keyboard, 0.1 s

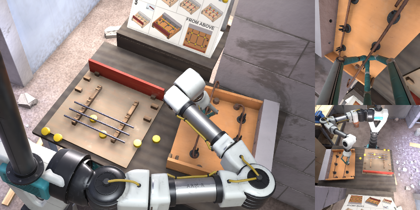R 256 1132 752, 33 92 19, -90 25 36, 0, tips 0 -8 199, 3 1 200, -6 3 199. Base. Camera 1243, 5 82 57, 100 -6 0

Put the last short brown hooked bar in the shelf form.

> d1 f6 w1
